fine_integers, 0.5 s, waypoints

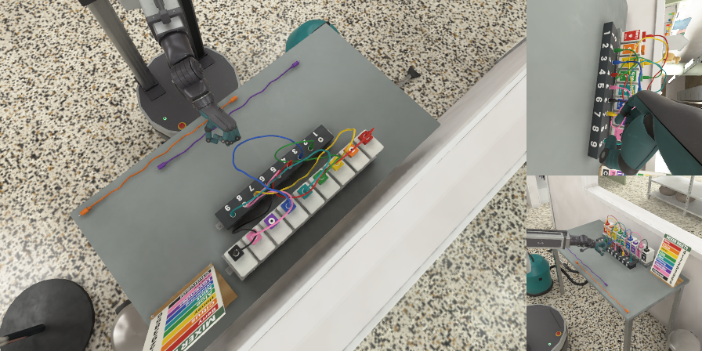R 679 -149 130, 44 -55 -71, 75 66 -4, 8, tips 18 29 104, 18 67 105, 6 36 87, -9 32 79, -18 33 71. Base. Camera 1008 -258 948, -20 18 -96, 61 79 2
67943,-14856,12990,9740,22028,-4495,783,1757,2860,10435,1758,6676,10546,636,3609,8676,-873,3167,7861,-1830,3256,7119,0,0,0

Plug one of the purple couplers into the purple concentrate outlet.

59411,-32641,9386,16700,18669,-6269,783,1748,2804,10433,1748,6673,10533,632,3617,8691,-867,3165,7794,-1737,3280,7130,5,2,0
